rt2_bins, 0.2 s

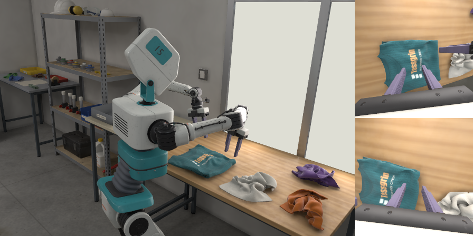R 565 -68 99, -5 15 -99, 26 -95 -16, 54. L 473 98 158, 7 -24 -97, 26 -93 25, 56. Base. Camera -568 -1331 852, 49 81 -32, 86 -51 3

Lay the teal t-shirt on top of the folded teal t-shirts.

0 137 134 108 128 128 128 147 128 128 128 128 128 128 144 128 128 128
